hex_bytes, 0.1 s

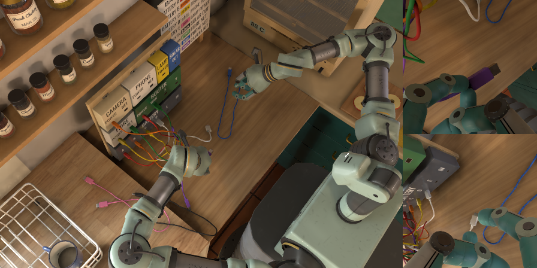R 144 1144 757, -62 77 16, 74 64 -19, 28, tips 0 29 102, 17 9 147, -16 9 147. L 37 1171 493, 27 88 38, 52 -47 71, 14, tips 0 -28 101, 13 -3 146, -2 -3 142. Base. Camera 1333, 2 89 45, 100 -2 0

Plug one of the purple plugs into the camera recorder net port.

800800800800800800CCC80080080080080080080080080085381B7B17F087973CE99800800800800800800800800800800800800
